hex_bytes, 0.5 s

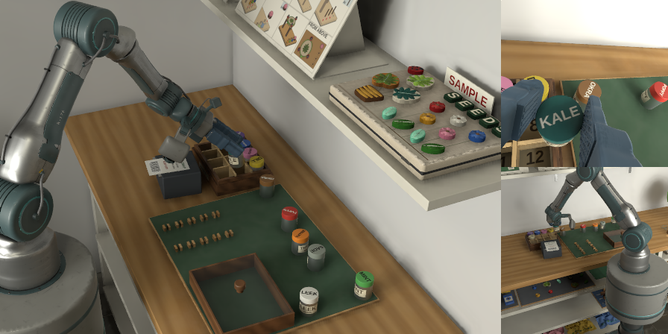R -26 1056 1664, 78 63 -3, 0 -5 -100, 41. Base. Camera 1201, 0 56 83, 100 -1 0

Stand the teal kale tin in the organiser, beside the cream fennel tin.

7593866FB5546F6AD39A3800800800
